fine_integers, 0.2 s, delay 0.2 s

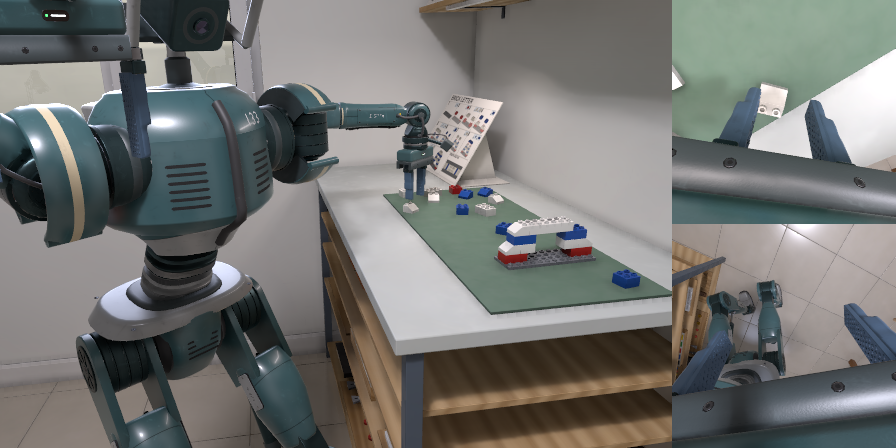R 315 -273 1194, 0 0 -100, 0 -100 0, 110. L -25 690 904, 1 -1 -100, 7 -100 1, 45. Base. Camera 778 -429 1266, -67 68 -31, 72 69 -4
31459,-27256,119396,-31399,19,-13,11000,-2457,68991,90407,31258,1096,164,4470,0,0,0

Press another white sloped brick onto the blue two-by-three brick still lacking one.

31456,-27262,119372,-31406,12,-12,11000,-4342,69838,88965,31287,351,201,4470,-15,11,1
